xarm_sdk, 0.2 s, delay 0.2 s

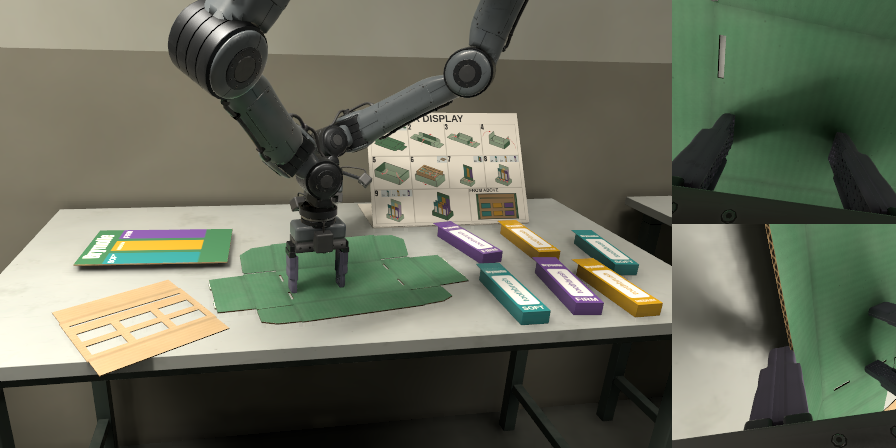R 316 17 44, -27 34 -90, -78 47 41, 0. L 219 145 15, 0 0 -100, -52 -85 0, 84. Base. Camera -410 855 481, 60 -72 -34, -76 -65 3
right.set_servo_cartesian([315.7, 17.3, 43.8, 155.4, 8.2, -125.0])
right.set_gripper_position(0)
left.set_servo_cartesian([219.1, 144.7, 14.8, -180.0, 0.2, -31.5])
left.set_gripper_position(756)
base.move(0.0, 0.0, 0.0)

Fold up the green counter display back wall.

right.set_servo_cartesian([285.5, 29.9, 59.3, 157.1, 1.7, -121.0])
left.set_servo_cartesian([219.3, 144.7, 7.8, -179.9, 0.0, -30.9])
left.set_gripper_position(760)
base.move(0.1, 0.0, 0.0)
